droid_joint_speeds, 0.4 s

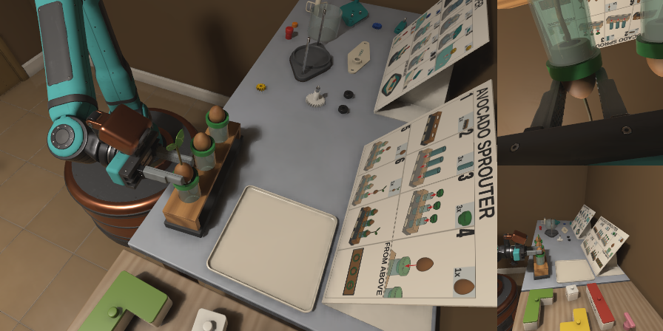R joints 55 -11 129 105 62 -121, 533 -348 1013, 100 5 -2, -5 100 0, 34. Camera 762 -615 1474, -20 56 -80, 94 35 1

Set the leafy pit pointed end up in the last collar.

[0.00, 0.00, 0.01, -0.01, -0.01, 0.00, 1.00]
